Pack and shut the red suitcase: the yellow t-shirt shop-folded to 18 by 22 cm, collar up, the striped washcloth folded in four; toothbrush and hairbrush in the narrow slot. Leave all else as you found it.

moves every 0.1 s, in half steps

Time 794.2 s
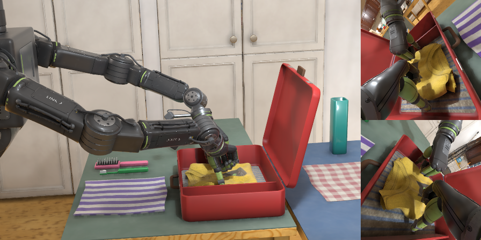C517 R524668634524597502521493598032t509489623i520535572m505536572r491533567l480533563e446608572 L516669662514599501467504594031t509511623i520465572m506464572r491467567l480466563e440597717

R496524501 L498524500
R496522499 L496524501
R498512500 L496512499
L498500500
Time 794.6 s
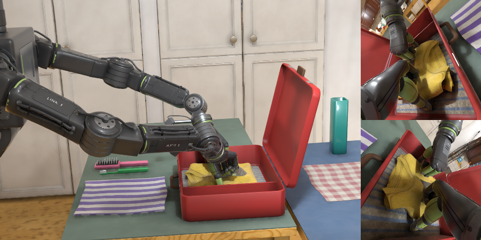C517 R524673635524597502521493598032t509489623i520535572m505536572r491533567l480533563e446610574 L516673662514599501467504594031t509511623i520465572m506464572r491467567l480466563e440600715

hold
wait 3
Rt503516502
R496498499t504526503
Rt504527503
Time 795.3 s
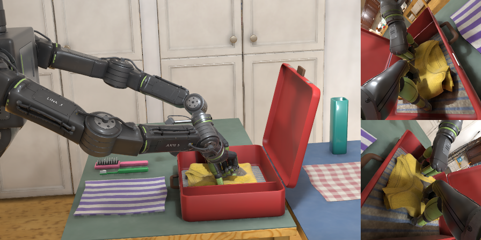C517 R524672634524597502521493598016t510505625i520535572m505536572r491533567l480533563e446610574 L516673662514599501467504594031t509511623i520465572m506464572r491467567l480466563e440600715

Rt501519502
Rt500513501
R498500502500500500500
hold
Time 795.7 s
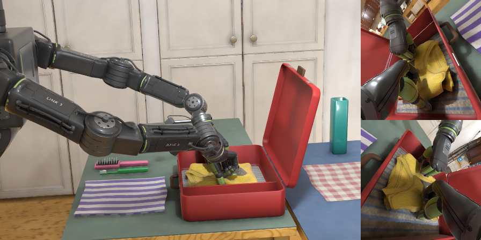C517 R524672634524597501521494598002t510519626i520535572m505536572r491533567l480533563e446609574 L516673662514599501467504594031t509511623i520465572m506464572r491467567l480466563e440600715

Rt501504500
R496500499t501505500
Rt502506500
Rt502507500
hold
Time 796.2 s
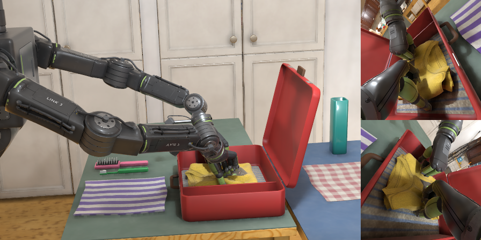C517 R524672634524597501521494598000t510523626i520535572m505536572r491533567l480533563e446609574 L516673662514599501467504594031t509511623i520465572m506464572r491467567l480466563e440600715

hold
hold
Lt503486502
Lt504476503
Lt504474503
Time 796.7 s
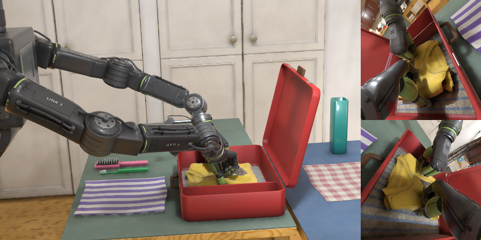C517 R524672634524597501521494598000t511525627i520535572m505536572r491533567l480533563e446609574 L516673662514599501467504594025t510504624i520465572m506464572r491467567l480466563e440600715

Lt502486502
Lt500491501
Rt502505500 Lt494494499
Rt503508499 Lt493497499
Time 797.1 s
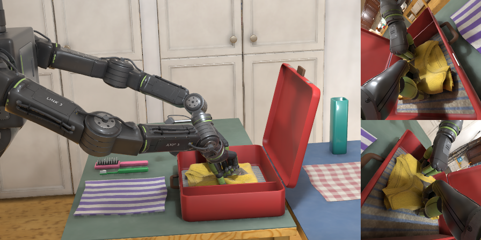C517 R524672634524597501521494598000t511526627i520535572m505536572r491533567l480533563e446609574 L516673662514599501467504594004t511484627i520465572m506464572r491467567l480466563e440600715

Rt503509499 Lt495498499
Lt503494499
Rt502508499 Lt507491499
Rt502508499 Lt508491499
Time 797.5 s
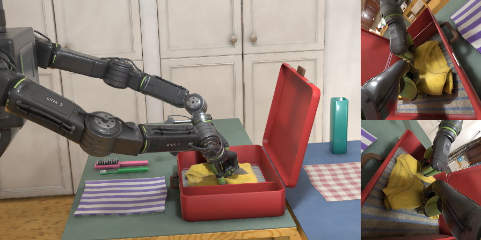C517 R524672634524597501521494598000t512532626i520536572m505536572r491533567l480533563e446609574 L516673662514599501467504594000t510478625i520465572m506464572r491467567l480466563e440600715

Rt503510498 Lt505493499
Rt503509498
hold
R498498502 L498498498
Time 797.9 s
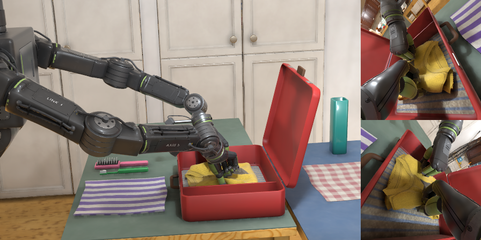C517 R524673634524597501521494598000t514537625i520537572m505536572r491533567l480533563e446610574 L517673662514599501467504594000t515471624i520465572m506464572r491467567l480466563e440600715

R497498504 L497498493
R497498505 L498498491
L498496491
R497496504 L497496493
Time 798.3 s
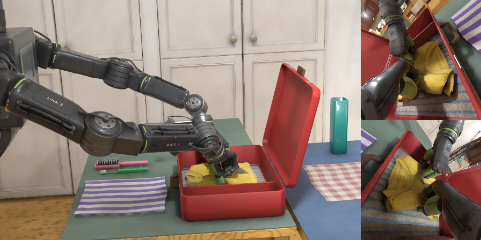C517 R523673635524597501521493598000t513538625i521537572m505536572r491533567l480534563e446610575 L517673661514599501467504594000t515471624i520465572m506464572r491467567l480466563e440600714

L497496495
hold
hold
hold
hold
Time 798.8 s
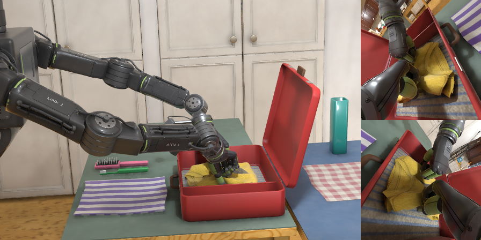C517 R524672636524597501521493598000t513539624i521537572m505536572r491533567l480534563e446610575 L517673660514599501467504594000t515471624i520465572m506464572r491467567l480466563e440600714

R496494487 L498494512e502492502
R498488477 L495488524
R498480481 L494478519
R493472495 L493474507
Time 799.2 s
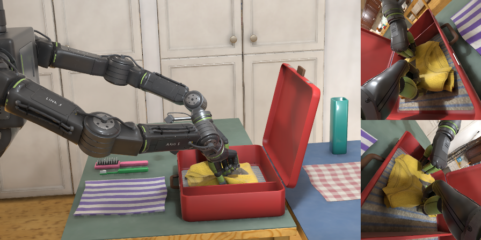C517 R524670632524597502521493598000t513539624i521537572m505536572r491533567l480534563e446609572 L516670663514599501467504594000t515471624i520465572m506464572r491467567l480466563e440598717

R491470496 L493470503
R493470496e505484485 L493470503
R493470496 L494470501
R490470498i499498500 L493472503
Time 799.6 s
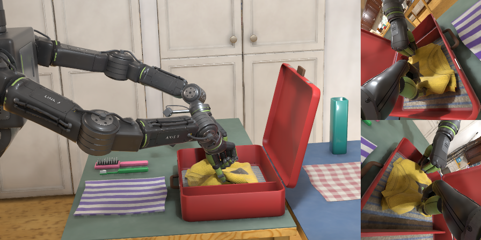C517 R522664632524597501521493598000t513539624i521537572m505536572r491533567l480534563e446606567 L515664664514599501467504594000t515471624i520465572m506464572r491467567l480466563e440595721

R487472495 L491470504
R483474493 L488472508
R480476490 L486474509
R478474489 L486474509
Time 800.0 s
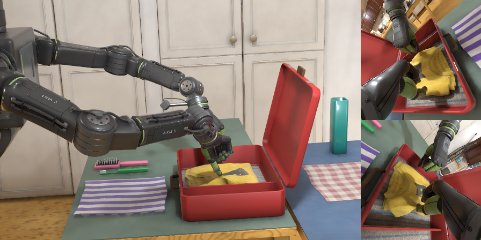C517 R519659630524597501521493598000t513539624i521537572m505536572r491533567l480534563e445605561 L513659666514599501467504594000t515471624i520465572m506464572r491467567l480466563e439591725

R478474489 L486476509
R479476492 L486476509
R479476492 L486474509e497480516
R480476490 L486474509
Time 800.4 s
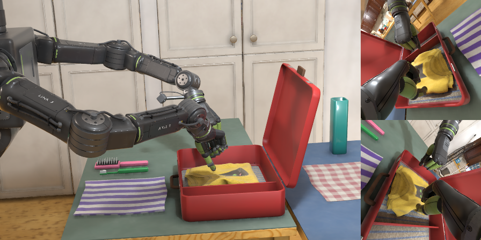C517 R515654628524597501521493598000t513539624i521537572m505536572r491533567l480534563e444603555 L511654668514599501467504594000t515471624i520465572m506464572r491467567l480466563e437587730

R480476490 L486476507
R479474492 L488476510
R479474492 L488476510
R479474492 L486474509
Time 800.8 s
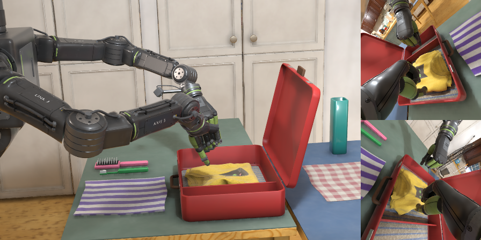C517 R511649626524597502521493598000t513539624i521537572m505536572r491533567l480534563e442602550 L509649670514599501467504594000t515471624i520465572m506464572r491467567l480466563e436584734

R480474490 L486474509
R480474490 L486476507
R480476490 L486476509
R479476492 L486474509
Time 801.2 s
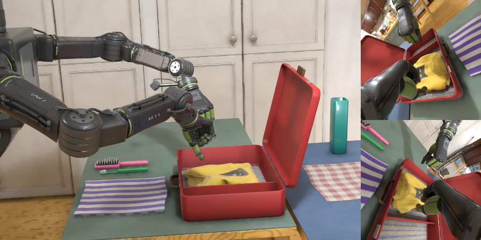C517 R507644624524597502521493598000t513539624i521537572m505536572r491533567l480534563e440600546 L506644672514599501467504594000t515471624i520465572m506464572r491467567l480466563e434581738

R479476492 L488474510
R479476492e495484483 L488476508
R480476490 L488476510
R481476492 L486476509
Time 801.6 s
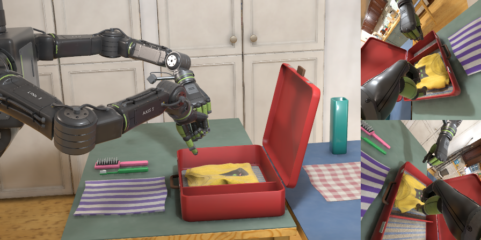C517 R503639622524597502521493598000t513539624i521537572m505536572r491533567l480534563e439597541 L504639674514599501466504594000t515471624i520465572m506464572r491467567l480466563e432579741

R487484495
L496494501
hold
hold
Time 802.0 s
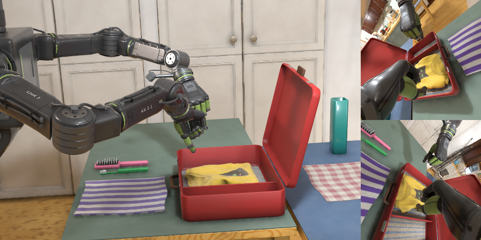C517 R502637622524597502521493598000t513539624i521537572m505536572r491533567l480534563e438596540 L503638674514599501467504594000t515471624i520465572m506464572r491467567l480466563e431578742

hold
hold
Lt495532501
Lt495533500
Lt495532498
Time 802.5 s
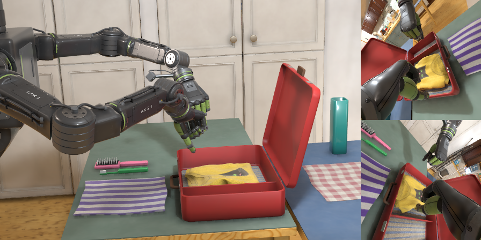C517 R502638622524597502521493598000t513539624i521537572m505536572r491533567l480534563e438596540 L503638674514599501467504594006t512486627i520465572m506464572r491467567l480466563e431578742

Lt497518496
hold
hold
hold
